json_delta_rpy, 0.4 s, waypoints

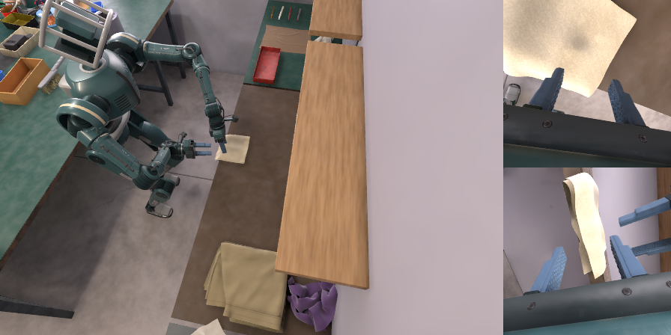R 458 -33 772, 98 20 -7, 7 0 100, 60. L 548 -49 843, 20 -18 -96, 23 -95 22, 60. Base. Camera 814 -810 1929, -9 52 -85, 99 17 0

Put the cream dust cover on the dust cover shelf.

{"right": {"position": {"x": -7.4, "y": -7.8, "z": -0.5}}, "left": {"position": {"x": -27.9, "y": 67.7, "z": 21.8}, "rotation": {"roll": -17.1, "pitch": 5.6, "yaw": 16.8}}, "base": {"forward": 0.0, "left": -0.1, "turn_left": 0.0}}
